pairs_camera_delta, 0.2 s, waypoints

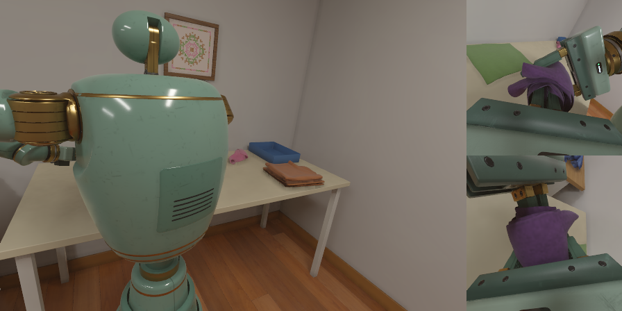R -569 7 942, -77 56 31, -49 -82 28, 64. L -563 -5 926, 42 5 90, 90 8 -43, 4. Base. Camera 564, 11 -94 -31

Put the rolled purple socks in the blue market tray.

R: position x=+0 y=+0 z=+0 rotation rx=+0.0 ry=-0.1 rz=+0.1 grip=-10 | L: position x=+0 y=+0 z=+0 rotation rx=+0.1 ry=+0.0 rz=+0.1 grip=-4 | base forward=+0 left=+0 turn_left=+0.0
